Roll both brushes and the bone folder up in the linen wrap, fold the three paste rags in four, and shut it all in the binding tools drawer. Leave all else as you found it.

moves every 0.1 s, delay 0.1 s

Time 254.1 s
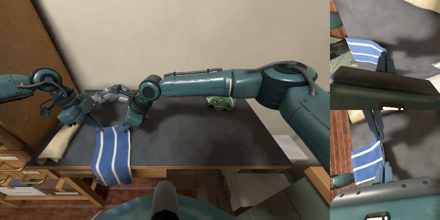C543 R460596336443582500500500600003e562538315 L439596336537593500500500600003e374534275 E500542

R500504521e494504500 L500503521
R500503520 L500503521
R500502519 L500502520
R500501519 L500501519
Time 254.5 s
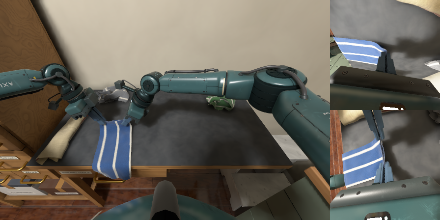C543 R460597345443582500500500600003e559541315 L439597345538593500500500600003e378535282 E500542

R500501520 L499501519
R500501519 L499502519e511498514
R499501518 L500502519
R500501519 L500501519
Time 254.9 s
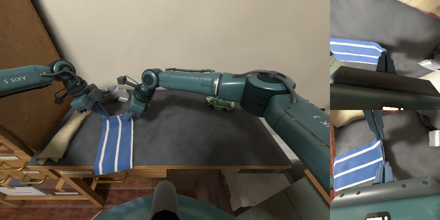C543 R460598353443582500500500600003e555544315 L439598353538593500500500600003e382535287 E500542

R500502519 L500501518
R500502519 L500501519
R500501517 L500501518
R500500511500500500500 L500501511
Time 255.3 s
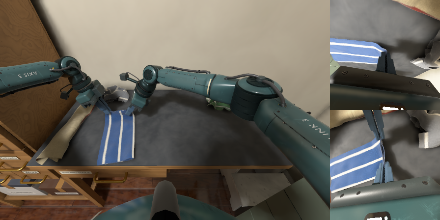C543 R460598361443582500500500600003e550546314 L439598361538593500500500600003e387535293 E500542

hold
hold
R500500500
hold
R500499500
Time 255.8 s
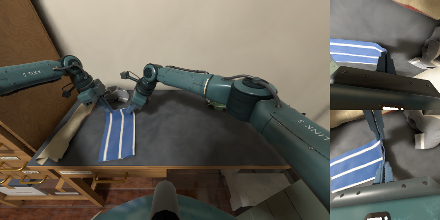C543 R460598363443582500500500600003e548547314 L439598363538593500500500600003e389536294 E500542

R501495495500499500500 L500495495500499500500
R502490490 L501490489
R502487487500499500500e512488502 L502488485500499500500
R502487487500498499500 L503488485500498500500
